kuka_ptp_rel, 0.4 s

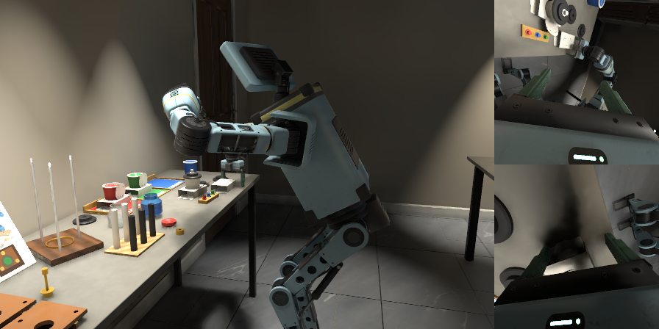R joints 117 59 -107 117 81 -74 162, 435 -285 15, -2 1 -100, -97 23 2, 102. L joints 128 53 -73 114 127 -62 63, 445 89 356, 1 -79 -61, 0 -61 79, 94. Torso joints 365. Base. Camera -177 1527 533, 28 -94 -21, -96 -28 -1

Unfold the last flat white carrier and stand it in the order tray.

R: PTP_REL {A1 1.07, A2 0.94, A3 1.12, A4 0.75, A5 0.20, A6 -0.45, A7 -1.83}
R: GRIP(109.9)
L: PTP_REL {A1 0.08, A2 0.13, A3 0.06, A4 0.18, A5 0.04, A6 0.02, A7 0.09}
